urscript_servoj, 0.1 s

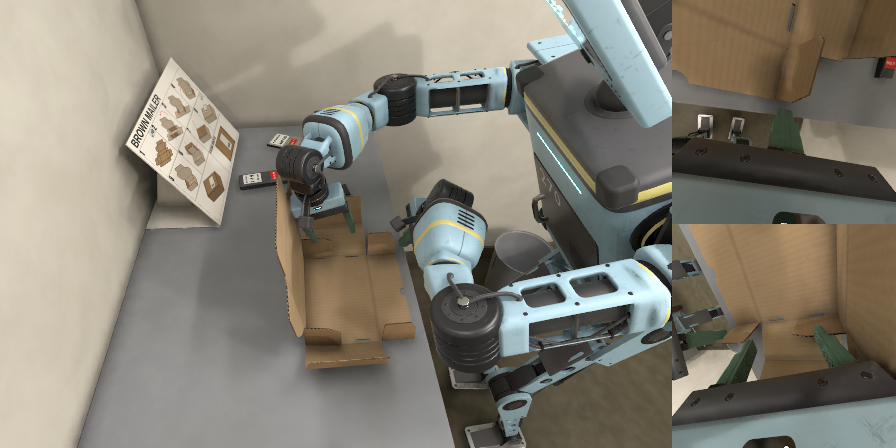R joints 106 15 -83 64 -87 102 -39, 547 -98 95, -29 -1 -96, 96 -1 -29, 81. L joints 102 7 -100 112 -128 72 115, 374 -105 40, 27 -32 -91, 1 -94 34, 0. Torso joints 416. Base. Camera 591 559 801, -6 -69 -72, -100 8 0
servoj([1.8537, 0.2584, -1.4538, 1.1220, -1.5234, 1.7727, -0.6894]) # right
rq_move(68) # right
servoj([1.7840, 0.1186, -1.7488, 1.9595, -2.2423, 1.2494, 2.0151]) # left
rq_move(255) # left
set_torso([0.416])
set_base([0.000, 0.000, 0.0000])

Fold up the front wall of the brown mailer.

servoj([1.8388, 0.2426, -1.4605, 1.0783, -1.5159, 1.7783, -0.7188]) # right
rq_move(65) # right
servoj([1.7843, 0.1196, -1.7479, 1.9532, -2.2385, 1.2453, 2.0083]) # left
